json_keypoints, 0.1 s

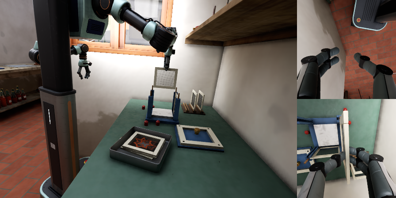R 439 -412 343, 14 7 -99, 89 44 15, 1, tips 0 -9 144, 12 10 146, -12 9 146. L 263 258 204, 2 2 -100, -99 -11 -2, 32, tips 0 25 145, 12 -24 147, -12 -24 147. Base. Camera -592 -865 437, 84 47 -28, 51 -86 7
{"right": {"points": [422.3, -419.4, 461.2, 429.8, -416.2, 341.0, 448.4, -406.9, 344.3], "thumb": [0.0, -8.6, 144.4], "index": [11.5, 9.7, 145.9], "middle": [-11.5, 9.5, 146.4]}, "left": {"points": [260.4, 255.0, 324.1, 237.2, 254.8, 203.5, 288.8, 260.3, 204.7], "thumb": [0.0, 25.2, 145.3], "index": [11.5, -23.5, 146.5], "middle": [-11.5, -24.1, 146.7]}, "base": [0.0, 0.0, 0.000]}

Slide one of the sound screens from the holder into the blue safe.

{"right": {"points": [422.1, -419.2, 442.2, 430.1, -415.7, 322.1, 447.8, -407.0, 325.2], "thumb": [0.0, 23.5, 123.3], "index": [11.5, -18.1, 129.1], "middle": [-11.5, -20.2, 129.5]}, "left": {"points": [260.3, 254.9, 324.1, 237.1, 254.8, 203.5, 289.1, 260.3, 204.8], "thumb": [0.0, 25.1, 145.2], "index": [11.5, -23.1, 146.8], "middle": [-11.5, -23.8, 146.7]}, "base": [0.1, 0.0, 0.000]}
